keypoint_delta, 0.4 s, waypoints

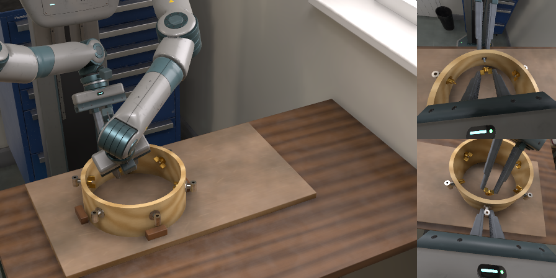R -241 1073 1462, 25 83 -50, -90 0 -44, 15. L -202 1071 1382, -5 79 61, 87 -27 42, 35. Camera 1152, 0 58 82, 100 -1 0

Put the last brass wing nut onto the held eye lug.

R501501499487498490513498503 L494498521487506494503498501
